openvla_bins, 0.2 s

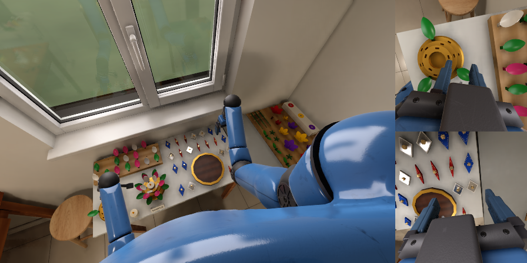R 160 -10 898, 0 56 83, 94 -27 18, 94. L -453 318 793, -42 52 75, 2 -81 58, 37. Base. Camera 1705, 0 -56 -83

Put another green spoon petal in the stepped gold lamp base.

128 128 128 128 128 128 255 159 97 146 126 168 159 100 128 128 128
